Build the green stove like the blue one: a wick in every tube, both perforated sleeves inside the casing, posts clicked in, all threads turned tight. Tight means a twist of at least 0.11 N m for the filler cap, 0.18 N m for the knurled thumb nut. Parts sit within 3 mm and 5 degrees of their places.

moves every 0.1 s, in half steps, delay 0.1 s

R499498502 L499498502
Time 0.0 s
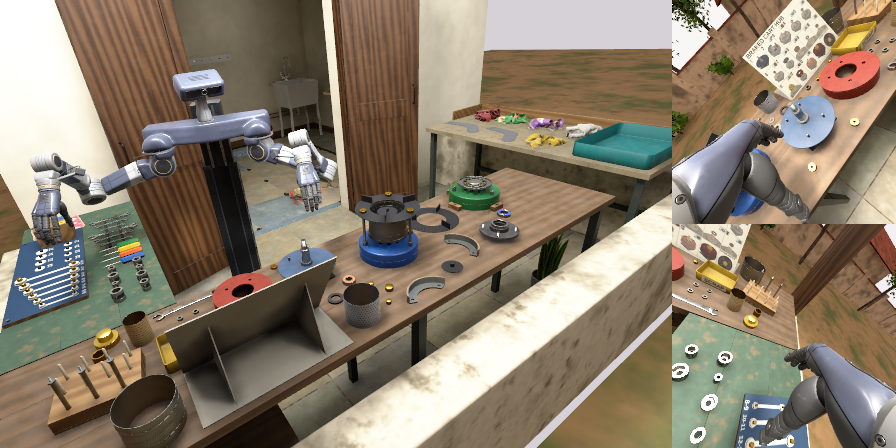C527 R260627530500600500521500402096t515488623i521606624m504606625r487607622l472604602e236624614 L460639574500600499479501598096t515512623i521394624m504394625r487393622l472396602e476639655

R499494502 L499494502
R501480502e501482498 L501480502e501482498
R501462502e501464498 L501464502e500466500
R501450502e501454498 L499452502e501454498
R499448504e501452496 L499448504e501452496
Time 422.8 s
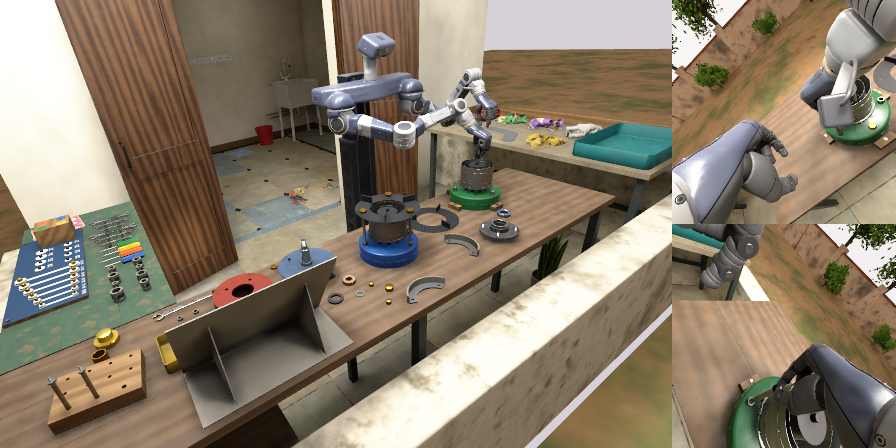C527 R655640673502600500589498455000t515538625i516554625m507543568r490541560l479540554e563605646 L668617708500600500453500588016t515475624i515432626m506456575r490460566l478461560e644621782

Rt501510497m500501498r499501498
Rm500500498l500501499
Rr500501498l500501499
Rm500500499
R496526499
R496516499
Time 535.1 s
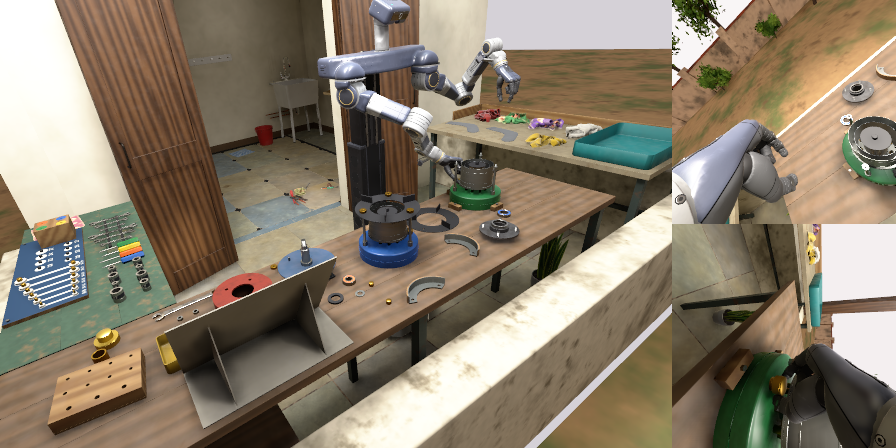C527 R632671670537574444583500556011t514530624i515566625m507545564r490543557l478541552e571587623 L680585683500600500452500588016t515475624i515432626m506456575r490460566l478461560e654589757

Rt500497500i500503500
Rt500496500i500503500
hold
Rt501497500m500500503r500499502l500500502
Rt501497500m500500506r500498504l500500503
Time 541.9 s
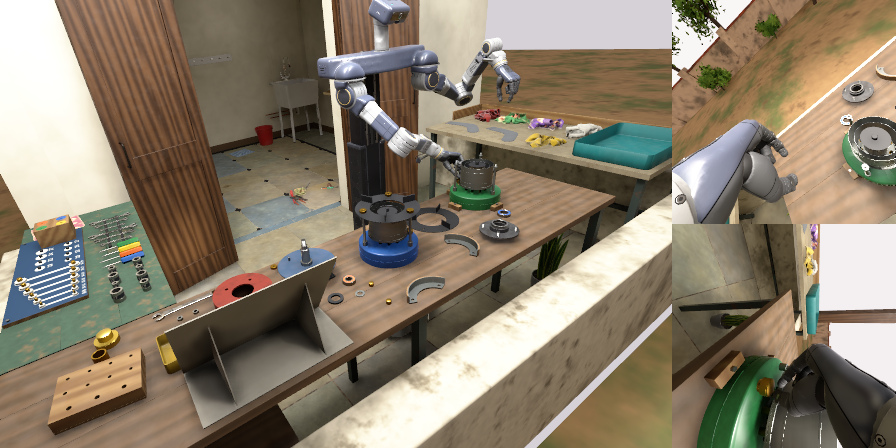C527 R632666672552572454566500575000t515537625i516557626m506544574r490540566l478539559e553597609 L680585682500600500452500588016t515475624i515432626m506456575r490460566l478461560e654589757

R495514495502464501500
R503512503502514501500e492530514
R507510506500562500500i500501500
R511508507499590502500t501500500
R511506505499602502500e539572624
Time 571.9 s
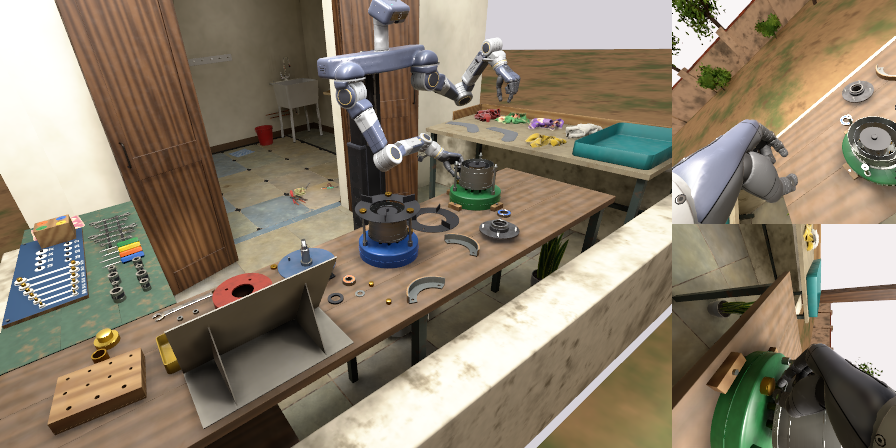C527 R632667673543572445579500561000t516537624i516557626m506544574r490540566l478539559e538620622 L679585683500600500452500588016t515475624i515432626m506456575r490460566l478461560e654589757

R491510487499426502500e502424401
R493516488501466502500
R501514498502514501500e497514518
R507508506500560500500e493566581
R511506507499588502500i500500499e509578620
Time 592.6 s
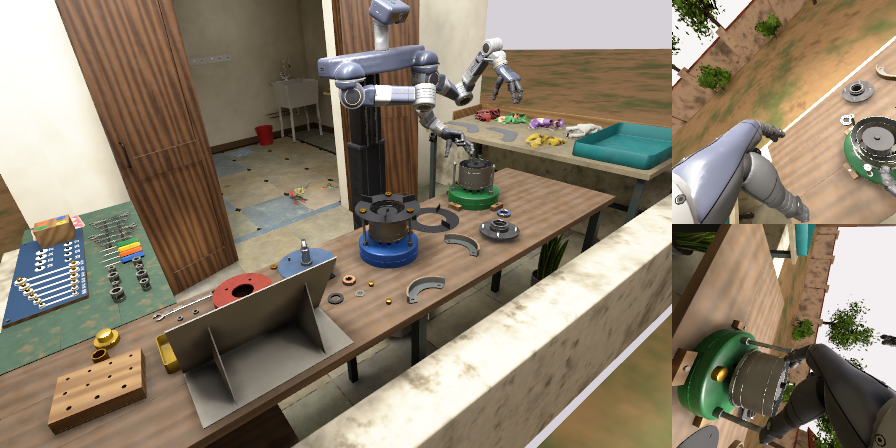C527 R631642678498557418600500498096t515488623i523605624m506605625r490540566l479539559e585570657 L680585683500600500452500588096t515513623i524396625m506394625r490460566l478461560e654589757

Rm500502500
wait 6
R480480482508512492500t500512501i500488501m500492500 L480516482500508500500t500487501i500508500m500508500
R462460463516524486500t500516501i500484501m500488500 L462536463499518502500t500483501i500512500m500513500
R446456440522534481500t500514501i500486501m500488500e495474426 L448552447501524502500t500485501i500512500m500513500
R431464426525540478500t500512500i500487500m500488500e486484411 L440560438501528502500t500487500i500512500m500512500
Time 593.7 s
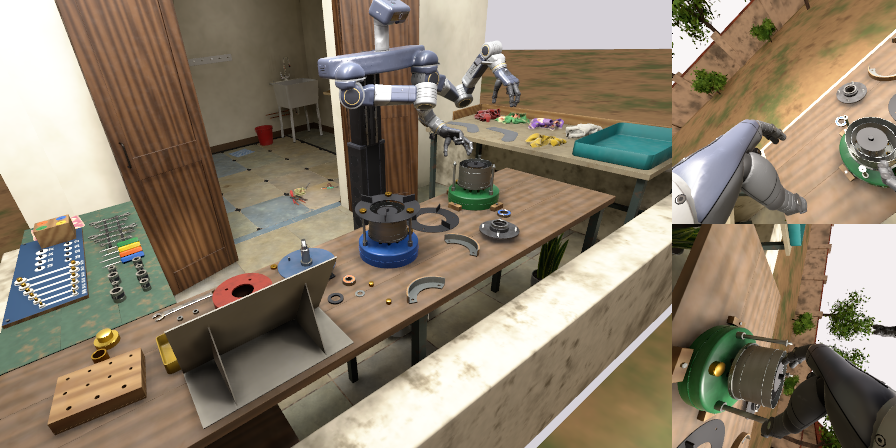C527 R626637673493564424599494486078t515501624i523592625m506597625r490540566l479539559e584566647 L675590677499600500460500592078t515499624i524406625m506404625r490460566l478461560e654594753

R422476419527542476500t500513500i500488500m500488500e481480410 L435564435501530502500t500487500i500513500m500512500
R420488419527542476500t500513500i500489500m500488500e476464419 L435562435501530504500t500488500i500512500m500512500e494536467
R418496418525542478500t500511500i500488500m500488500e474448427 L433556434501532504500t500490500i500512500m500512500e500528463
R418498418525542478500t500509500i500488500m500488500e465454422 L429546431501532504500t500491500i500512500m500512500e508520455
R418502418527542478500t500509500i500495500m500488500e454464417 L426534427499530502500t500491500i500510500m500512500e517512444
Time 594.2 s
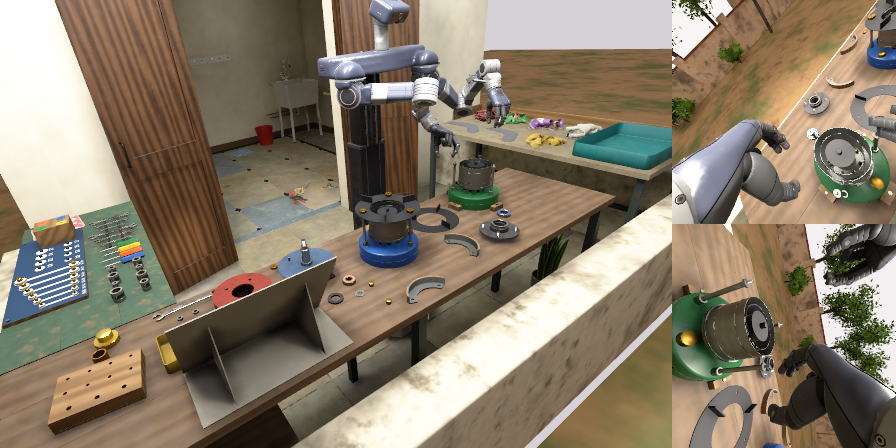C527 R605633652485583447583482448041t515519625i524572626m506577625r490540566l479539559e577557624 L658607659496600503488497599041t515481624i524426625m506423625r490460566l478461560e654602743

R419508416527542478500t500499500m500499500e443470412 L426524422499530504500t500496500i500505500m500505500e524502434
R420522419527542476500t501506499i500495499m500497499r500500499e434492412 L422512419501530504500t500497500i500503500m500504500e530494425
R426538427527542476500t500503500i500497500m500496500r500500501e424514411 L422504421501530504500t500499500m500501500e529486415
R434558437529542477500t501507498i500497499m500496499r500500499e415544415 L422502421499530502500t500495499i500503499m500503499r500500498l500500498e524484411
R441572443527542476500t501515496i499493498m500492498r500500497l500500498 L422506421499532504500t500499500i500501500m500501500r500500499l501500500e516486409
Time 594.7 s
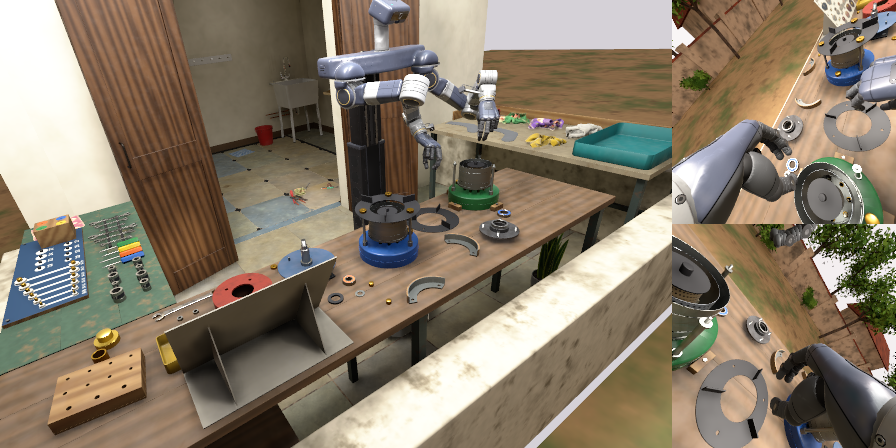C527 R586640631490597476552485416025t515527624i524566625m506568625r490540566l479539559e558558600 L637612638493600505517496598026t515474624i524434625m506432625r490460566l478461560e661600721

R446584448527542476500t500502500i500499500m500499500r499500500l500500501e397572435 L425520424501532504500t500495499i500502500m500502500r500500499l501500499e505492410
R448590453527540476500t500507498i500497499m500496499r500500499l500500499e373594441 L430538430501534504500t500499500i500499500m500500501r500500501l500500501e494502422
R450590454525540478500t499492502i501504501m500502501r500500502l500500501e348604455 L436558437499534504500t500501500e484514438
R452586456525538478500m500502501e338594478 L444574446499532504500i500498500
R458572464520532480500e355578499 L452586454499530504500
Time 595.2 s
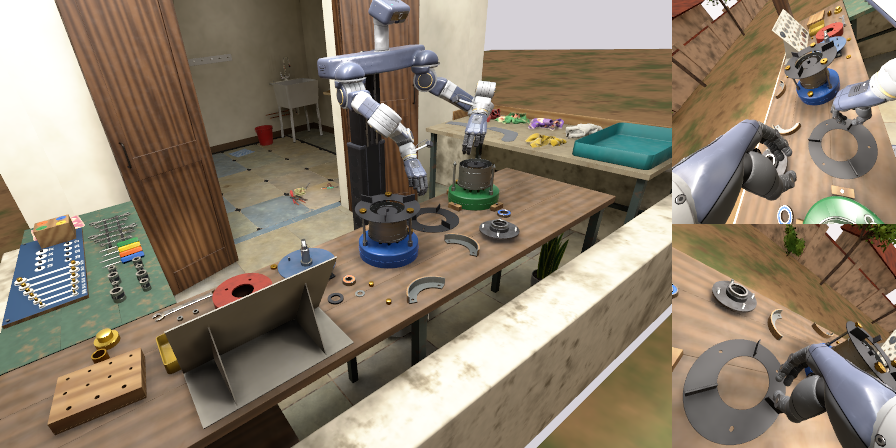C527 R573664618507600502514501401017t515532623i524564624m506565624r490540565l479539559e522581587 L619622618492599509547496588023t515472624i524434625m506434626r490460566l478461560e659601701

R468554473514524485500e385558513 L459592460499530504500
R483530485508514492500e427538516 L464596464499530504500
R495510495e464522511 L464596464499530504500
L462594463499530504500
L462594463499530504500
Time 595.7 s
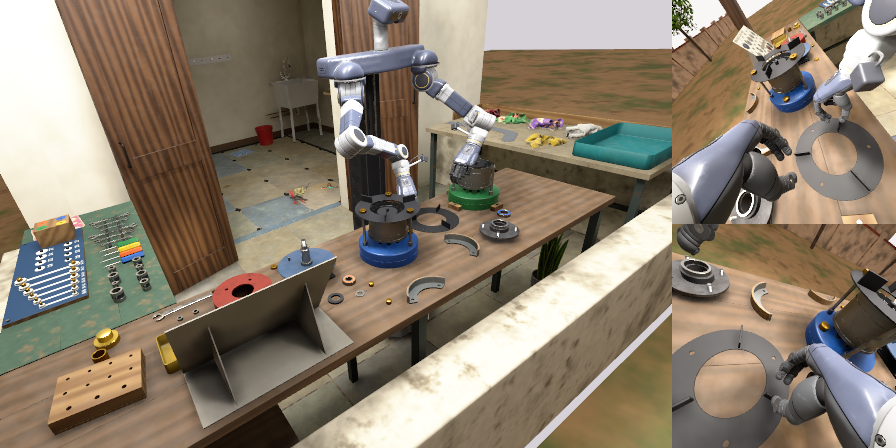C527 R568674614518598510500510401024t515528624i524566625m506566625r490540566l479539559e505591589 L608648607491599512570498571024t515473624i524434625m506434626r490460566l478461560e651607689

L463594461501528504500
L462590463501528504500
L468574471499524504500
L478554480498518501500
L489530489498510501500
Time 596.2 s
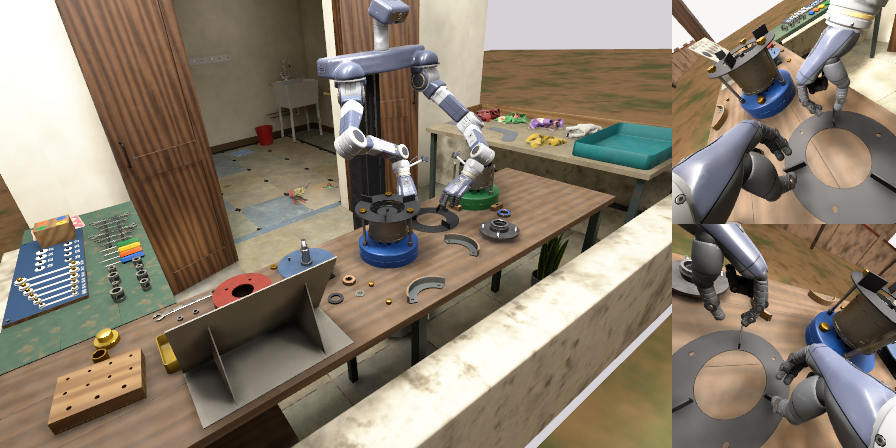C527 R568674613518598510500510401024t515528624i524566625m506566625r490540566l479539559e505591589 L599671597491598516586500551024t515473624i524434625m506434626r490460566l478461560e638608673

L497510497
hold
hold
hold
hold
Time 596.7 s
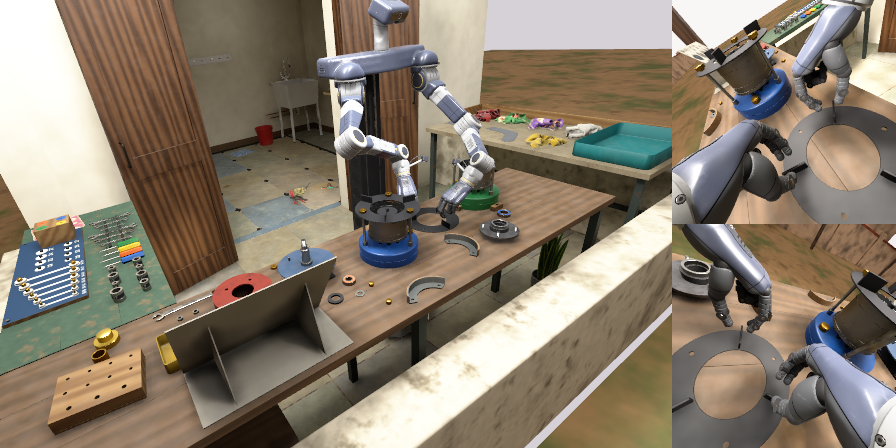C527 R568674614517598510500510401024t515528624i524566625m506566625r490540566l479539559e505591589 L598674596491598515587500548024t515473624i524434625m506434626r490460566l478461560e636608672

hold
hold
R501500504 L503498505
hold
R501498502
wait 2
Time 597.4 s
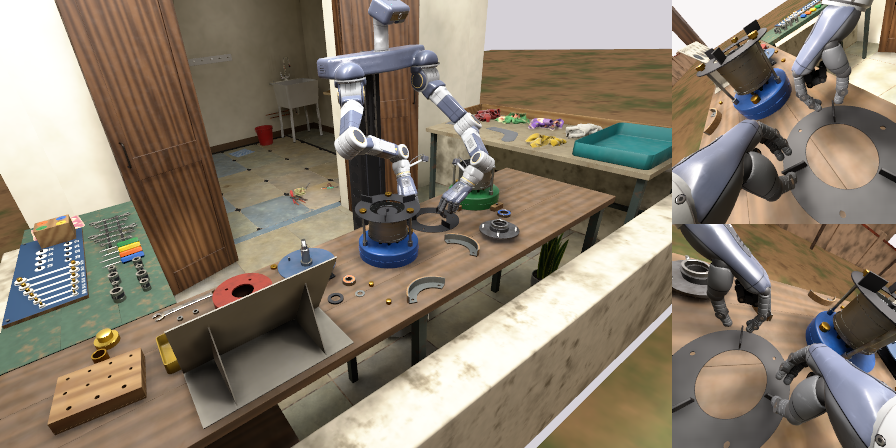C527 R568674614517598510500510401024t515528624i524566625m506566625r490540566l479539559e505591589 L598674596491598515587500549024t515473624i524434625m506434626r490460566l478461560e637608672

R495518509500502500500e488524513 L491516504500504500500
R490534514500506500500e479546525 L486534505500506500500
R491540510e483542524 L486540505
R497538505e486534523 L493538502
R499536502500502500500e483534524 L499536504
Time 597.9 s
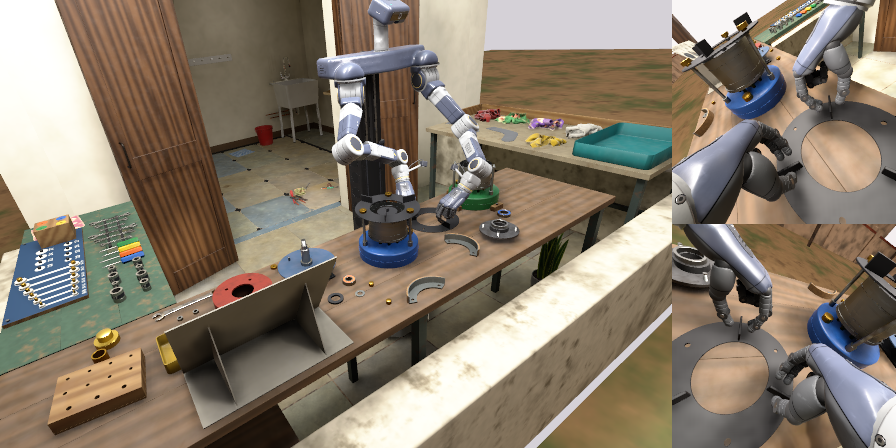C527 R567682615518598510497510401024t515528624i524566625m506566625r490540566l479539559e501600595 L596682596492598516589500546024t515473624i524434625m506434626r490460566l478461560e632609670

R499534502e489528520 L501532504
R499520502 L499520502
R499508504
Rm500502502
Lm500498501
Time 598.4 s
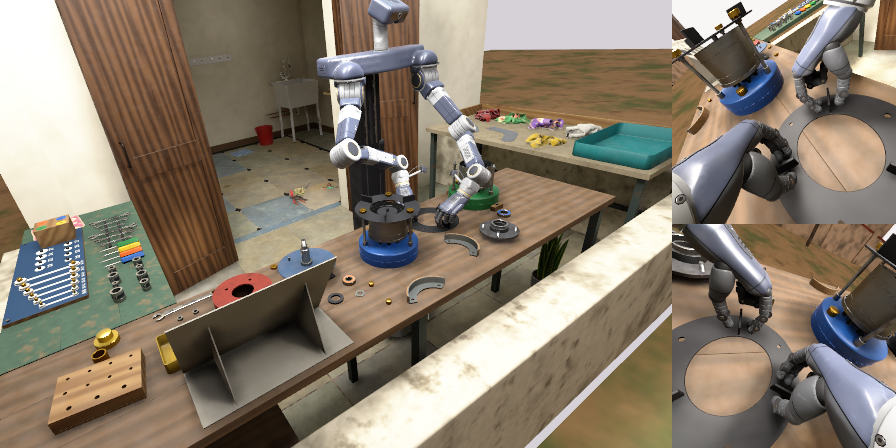C527 R567686615518598509496509401023t515527624i524566625m506564623r490540566l479539559e500603597 L596686596491598515589501546023t515473624i524434625m507435624r490460566l478461560e630610669

Rm500503503
L503504503501500498500
Rm500504503 Lm500497502
Rt500503500i500497500m500500502 Lt500497500i500503500m500501501
Rt500504500i500496500m500498502 Lt500496500i500504500m500503501
Rt500504500i500496500 Li500504500
Rt500504500i500496500m500498501 Lt500497500i500504500m500504500
Rt500503500i500496500m500498501 Lt500497500i500504500m500504500
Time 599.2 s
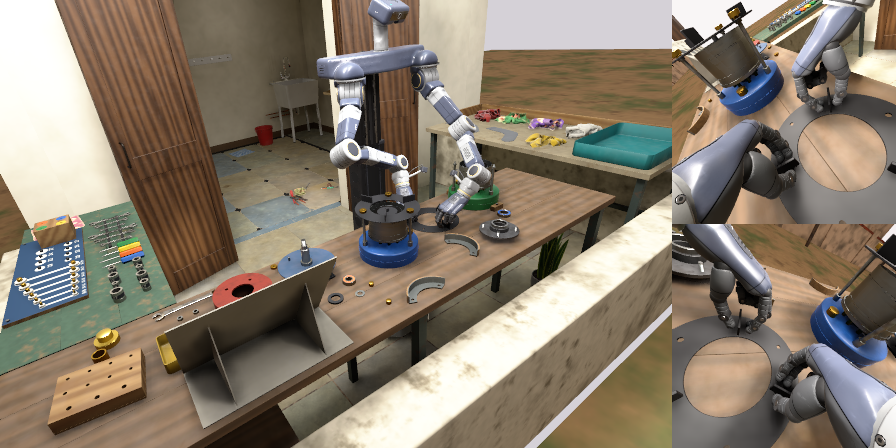C527 R566686615518598509496509401015t515531624i524562625m506561624r490540566l479539559e500603597 L596686596491599515589501546017t515469624i524438625m507437625r490460566l478461560e630610669

Rt500503500i500496500m500498501 Lt500497500i500504500m499503501
Rt500504500i500496500m500498502 Lt500497500i500504500m499503501
Ri500496500m500499502 Lt500497500i500504500m500503501
Rt500499500i500495500m500499502 Lt500497500i500505500m500503501
Ri500495500m500498502 Lt500497500i500505500m500503501
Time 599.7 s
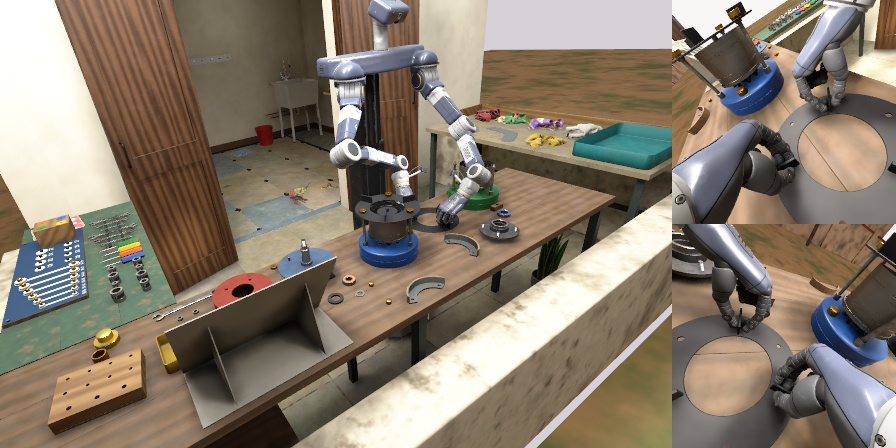C527 R566686615518598509496510401005t515535624i524555625m506555623r490540566l479539559e500603597 L596686596491599515589501546006t515465624i524444625m506443624r490460566l478461560e630610669

Lt500501500i500505500m500503501
Rm500498502 Lm500504501
Ri499499500m500500502 Li500500499m500504501
Rt502523491i497489495m499494496r500500499l500500499 Lt501490497i498506498m500503499
Rt506543475i494479488m498484489r500500497l501500497 Lt504467485i495517492m499512492r500500498l501499498
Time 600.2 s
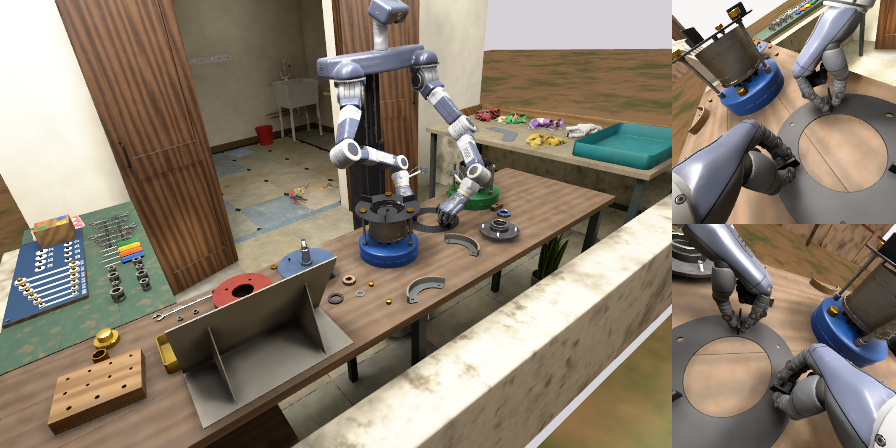C527 R566686615518598509496510401002t515534624i524551625m506551624r490540566l479539559e500603597 L595686596491599515589501546002t515465624i524448625m506448625r490460566l478461560e630610669

Rt510552460i491472482m498477482 Lt508451467i492527485m498521484r500500497
Rt510551462m498477484r500500497l501501497 Lt509449460i491530481m496524482r500500497l501500497
Ri492472482r500500497 Lt509449461i490531481m496524483r500500497l501500497
Rm498477483r500500497l500500498 Lm497525482r500500497
Rr500500497l500500498 Li490531480r500500497l500500498
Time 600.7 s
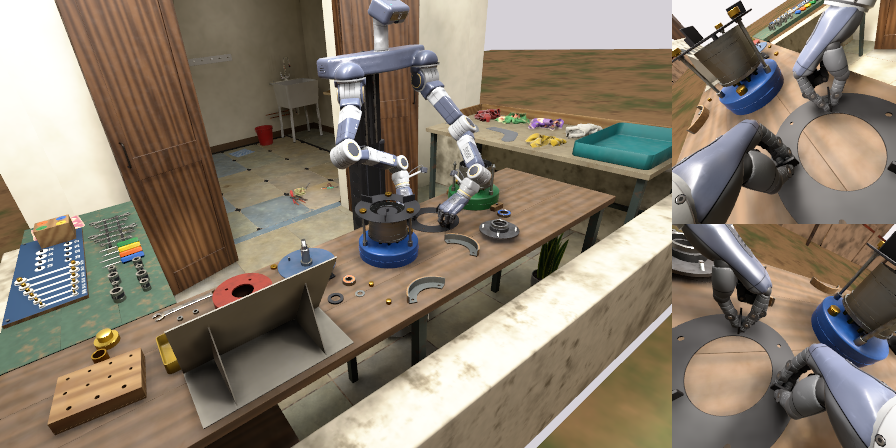C527 R567686615518598509496510401000t515538623i523550625m506550623r490540561l479540555e500604597 L596686596491598515589501546000t515461623i524449626m506449623r490460562l479460556e630610669

Lr500500497l500500498
R499500504r500501497l500501498 L501502502
R499488504 L501490504m498524483r500499497l500499498
R499474504 L501476504
R499464502t509550462r500501499l500501499 L501464502
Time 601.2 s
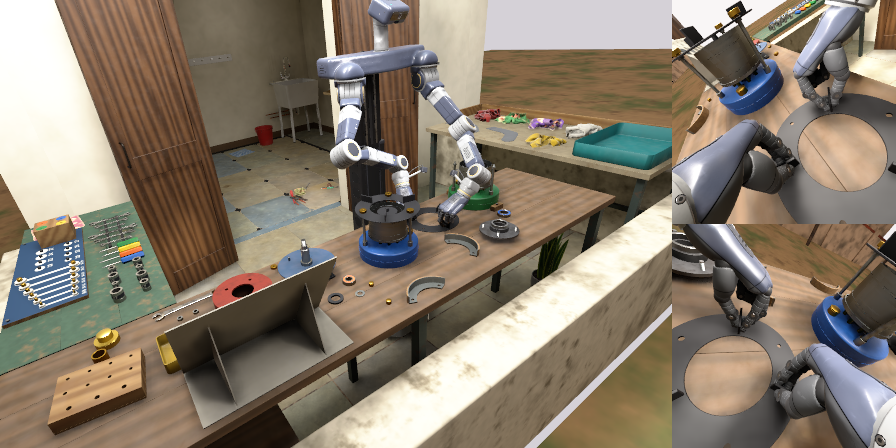C527 R567685615518598509496510401000t515538623i523550625m506551623r490541557l479541552e499603597 L596685597492598516589500546000t515462623i524450625m506450623r490459558l479460553e631610670

R499456504500498500500 L503454503t510449460r499499499l500499499e524486504
R501436504500492500500 L508436510500494500500e539488519
R505418505502486501500r499501499l500500499e493454473 L516418519501486498500e550492536
R509404505502480499500e492442469 L524404527502480499500t509449460r500498499e555494550
R511396505502474499500e489434470 L529396532502474499500e554492554
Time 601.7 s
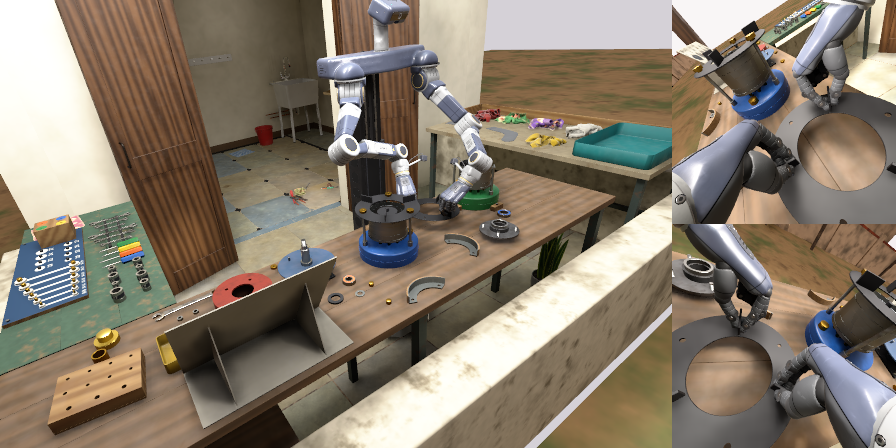C527 R567669616517598511504510401000t515538623i523550625m506551623r490542556l478541551e498594591 L598669599491598515585500552000t515462623i524450625m506450624r490458556l478459552e642608678

R511394505502472501500e486430474 L530394537502472499500e548488552
R511394507504472501500e487428478 L527392538502472499500e543484549
R511394507504472499500e484426481 L525392540502472499500e539482541
R511394507502472499500e483426485 L527394540502472499500e536478536
R518396509502470499500e489430489 L532394544504470499500e536476536
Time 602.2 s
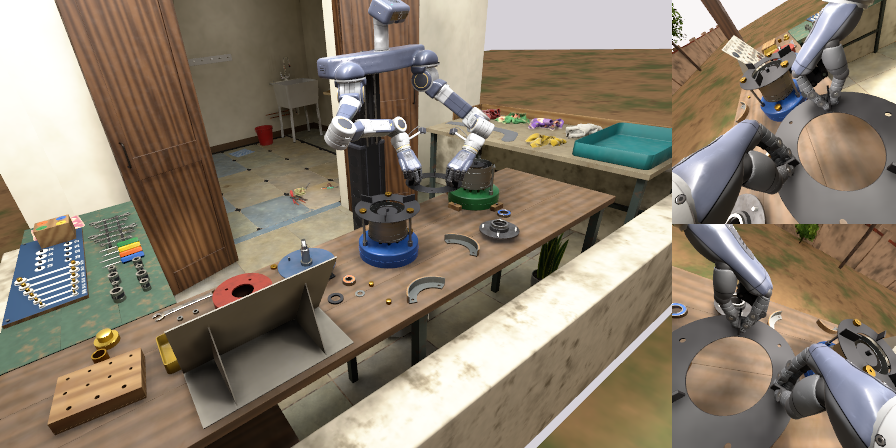C527 R571640617513598517529512405000t515538623i523550625m506551623r490542556l478541551e495575585 L604641608487598513569499572000t515462623i524450625m506449624r490457556l478459551e654605692

R528400512504468499500e498434491 L540398550504468499500e535474540
R549416517504466501500e525448490 L558414561504466499500e533480556
R572434525504464501500e554464490 L578432571504466499500e526488573
R589458532504466499500e577482491 L594458575504466499500e514498587
R598480535504470499500e588494495 L600478574502468499500e503504590
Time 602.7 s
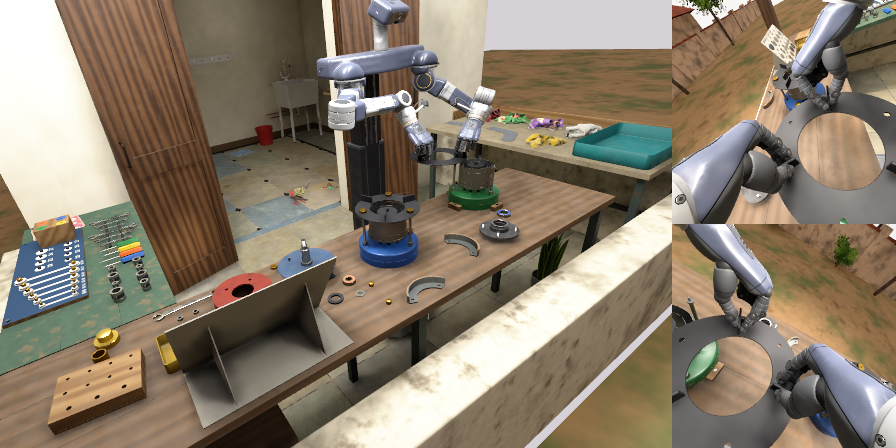C527 R584618621507597522557514419000t515538623i523550625m506551623r490542556l478541551e506562583 L618619624482598511544498590000t515461623i524450625m506449624r490457556l478459551e660602710

R600494535504472501500e593502502 L601492572502470499500e495508590
R598498535502472501500e591506508 L597496571504472499500e490506582
R598498535502472499500e588506513 L595496571504472499500e486504575
R598500535504474499500e582508518 L593496572504472499500e481504570
R597500532504474499500e581508524 L589496569504472499500e482500561
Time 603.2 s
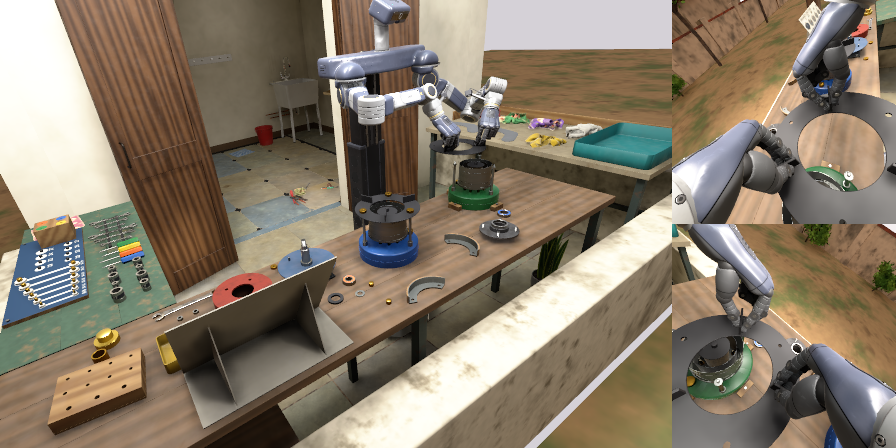C527 R611617631500597525577516438000t515538623i523550625m506551623r490542556l478541551e531563585 L644617642479598508518496598000t515461623i524450625m506449624r490457556l478459551e656605732

R593500531502474499500e574508526 L584496566503474497500e484498554
R576500524502478499500e561508527 L570498556503478497500t509449461i490531480m498523484e487496540
R556500517502484501500e548506523 L551498541502484499500
R530500506e526504513 L529496524502490499500
R509500498501498498500e507504504
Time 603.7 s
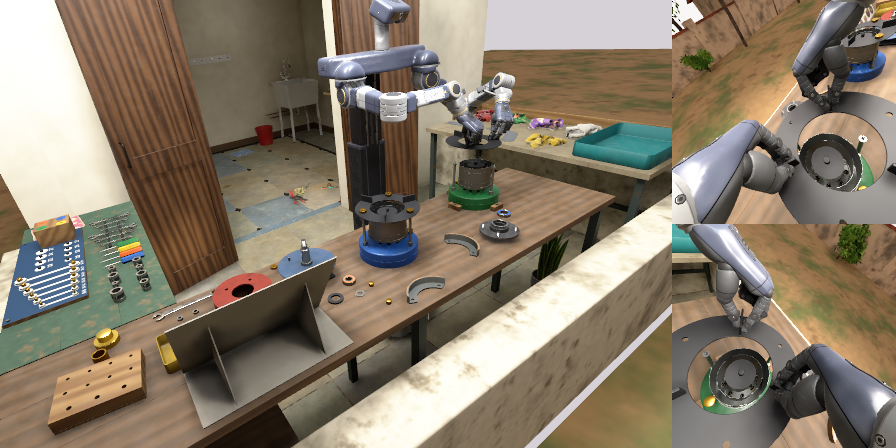C527 R632617639495596526588517455000t515538623i523550625m506551623r490542556l478541551e546564592 L661618656478597505498495600000t515462623i524450625m506449624r490457556l478459551e652605742

hold
R495500495
L501496502
hold
R499504496 L503500503i490532479
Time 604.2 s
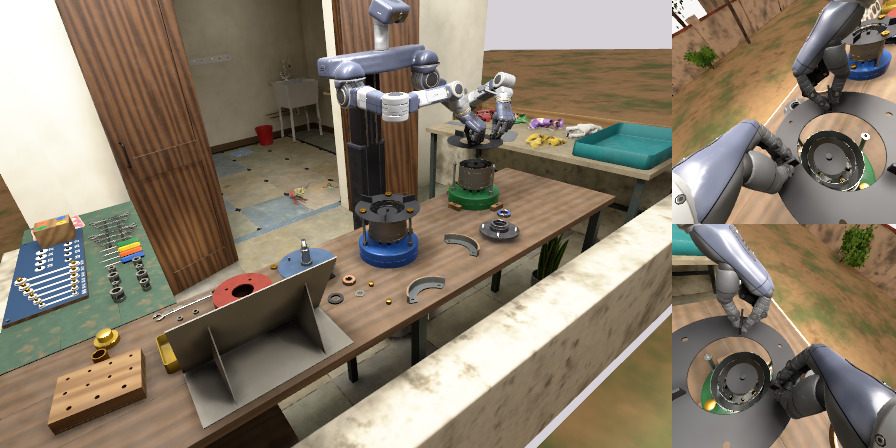C527 R632617639496597526588516455000t515538623i523550625m506551623r490542556l478541551e546564592 L662617656479598505498494600000t515462623i524450625m506449624r490457556l478459551e652605742

R499518489 L503514497
R500536484501500498500 L505530491501498496500
R501546480 L505540489
R501548480501502498500e490526497 L505542489501500496500
R502546484501502498500e496524501 L506540491501500496500
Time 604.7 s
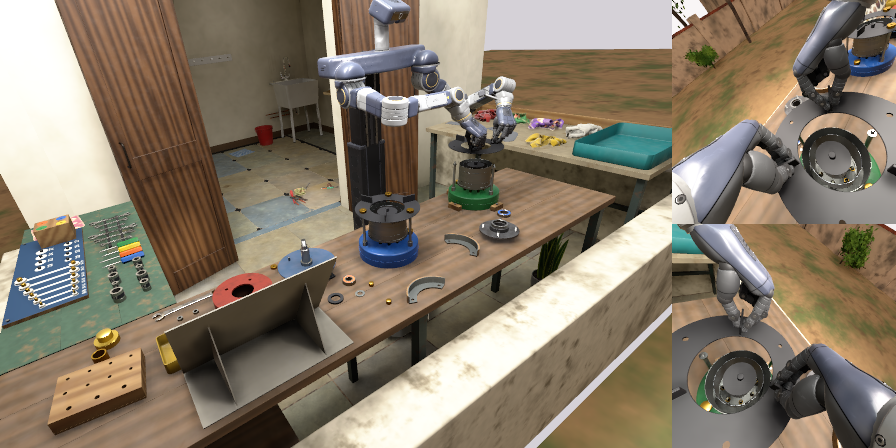C527 R634624637497597526589515456000t515538623i523550625m506551623r490542556l478541551e545569591 L663624654480598505497494600000t515462623i524450625m506449624r490457556l478459551e650609741

R501544488e494524500 L505538495
R498540491501500498500e497524503 L502536499
R496534493e494520500 L500530500501500498500
R495522495t508549463m498477484r500501500e498512501 L499518502
hold
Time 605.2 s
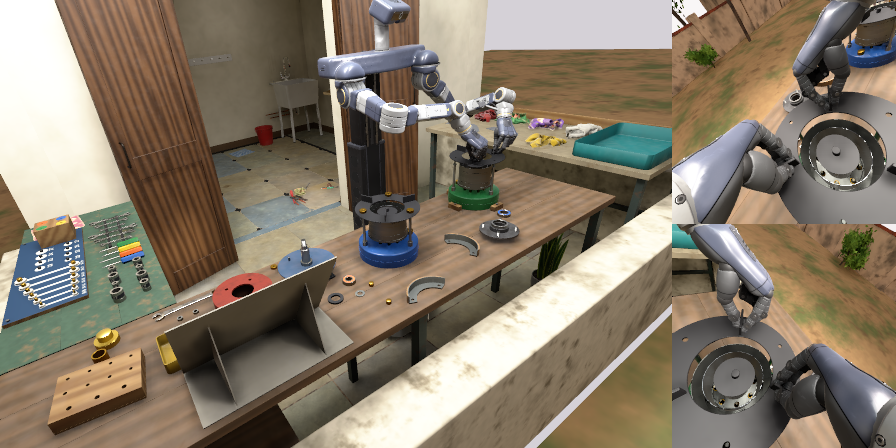C527 R634634635498597526589513456000t515538623i523550625m506550623r490542556l478541551e544574592 L664634653481598505497494600000t515462623i524450625m506449624r490457556l478459551e646612741

L501500502501500498500
hold
hold
R495502495
L499498502
R495504495500502500500 L499500502501500498500
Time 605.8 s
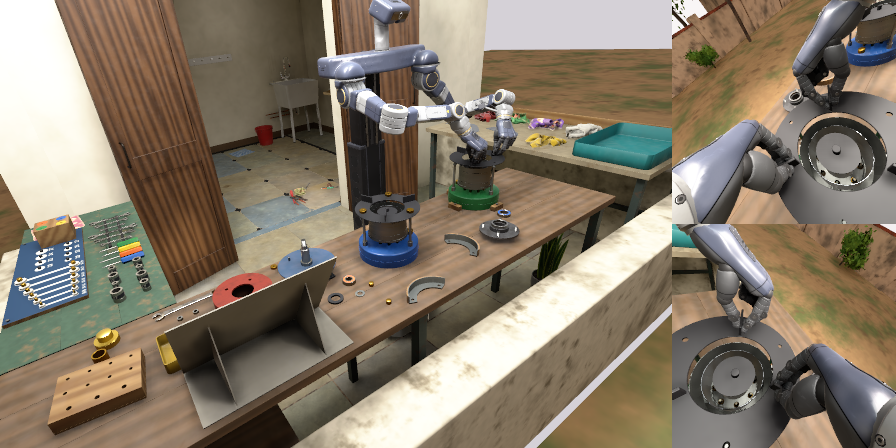C527 R634635635499597526589513456000t515538623i523550625m506550623r490543556l478541551e544574592 L664635653481598505497494600000t515462623i524450625m506449624r490457556l478459551e646612741

R495508497 L499502502
R495512497 L499506504501500498500
R495514497 L499510504
R495516495 L499514502501500498500
R495518495 L499516502
